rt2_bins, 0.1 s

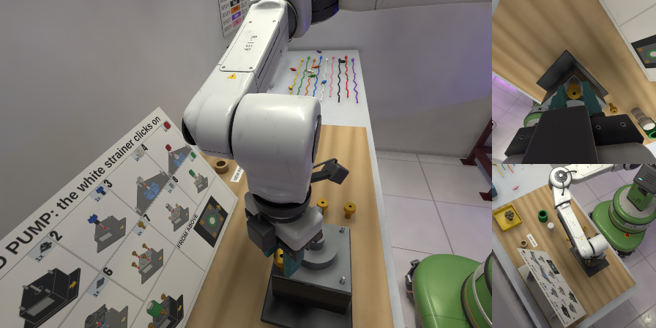R 714 241 138, 0 0 -100, 79 -62 0, 33. Base. Camera 691 446 494, 23 -74 -63, -97 -21 -10

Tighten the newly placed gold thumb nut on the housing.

0 128 128 128 128 128 128 224 128 128 128
